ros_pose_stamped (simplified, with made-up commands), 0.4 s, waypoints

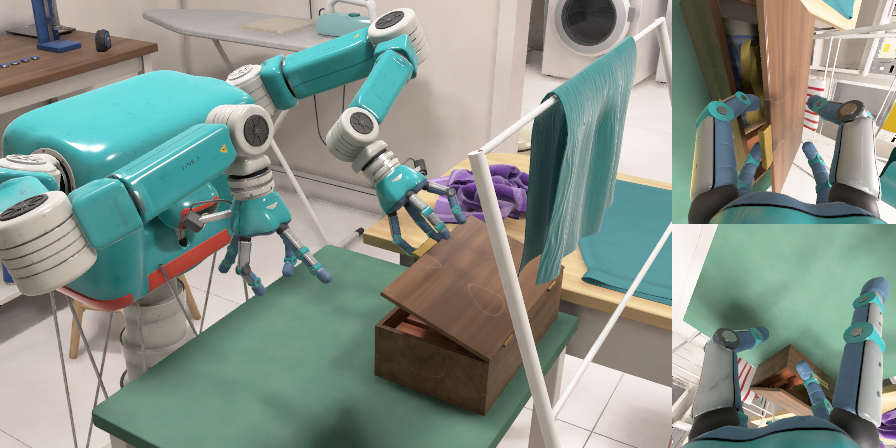R 429 -167 185, 21 0 -98, 3 100 0, 47, tips 0 -31 123, 92 0 112, 0 30 123, -93 0 111. L 556 105 167, 76 -1 -65, 46 71 54, 70, tips 0 41 123, 41 0 123, 0 -42 123, -41 0 123. Base. Camera 1025 -934 737, -48 76 -44, 85 53 -1
right_pose: {position: {x: 0.4295, y: -0.1668, z: 0.1850}, orientation: {x: 0.013, y: 0.994, z: -0.001, w: 0.105}}
right_gripper: {position: 0.0473}
right_thumb: {thumb_x: 0.0000, thumb_y: -0.0306, thumb_z: 0.1230}
right_index: {index_x: 0.0921, index_y: 0.0000, index_z: 0.1121}
right_middle: {middle_x: 0.0000, middle_y: 0.0301, middle_z: 0.1233}
right_ring: {ring_x: -0.0931, ring_y: 0.0000, ring_z: 0.1113}
left_pose: {position: {x: 0.5558, y: 0.1051, z: 0.1672}, orientation: {x: 0.349, y: 0.838, z: 0.159, w: 0.389}}
left_gripper: {position: 0.0697}
left_thumb: {thumb_x: 0.0000, thumb_y: 0.0414, thumb_z: 0.1230}
left_index: {index_x: 0.0414, index_y: 0.0000, index_z: 0.1230}
left_middle: {middle_x: 0.0000, middle_y: -0.0417, middle_z: 0.1233}
left_ring: {ring_x: -0.0413, ring_y: 0.0000, ring_z: 0.1233}
base: {forward: 0.0000, left: 0.0000, turn_left: 0.000}

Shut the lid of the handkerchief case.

right_pose: {position: {x: 0.4298, y: -0.1668, z: 0.1852}, orientation: {x: 0.013, y: 0.994, z: -0.001, w: 0.105}}
right_gripper: {position: 0.0474}
right_thumb: {thumb_x: 0.0000, thumb_y: -0.0307, thumb_z: 0.1230}
right_index: {index_x: 0.0953, index_y: 0.0000, index_z: 0.1090}
right_middle: {middle_x: 0.0000, middle_y: 0.0300, middle_z: 0.1234}
right_ring: {ring_x: -0.0967, ring_y: 0.0000, ring_z: 0.1078}
left_pose: {position: {x: 0.5455, y: 0.1046, z: 0.1293}, orientation: {x: 0.351, y: 0.835, z: 0.157, w: 0.395}}
left_gripper: {position: 0.0692}
left_thumb: {thumb_x: 0.0000, thumb_y: 0.0416, thumb_z: 0.1230}
left_index: {index_x: 0.0417, index_y: 0.0000, index_z: 0.1230}
left_middle: {middle_x: 0.0000, middle_y: -0.0410, middle_z: 0.1231}
left_ring: {ring_x: -0.0405, ring_y: 0.0000, ring_z: 0.1233}
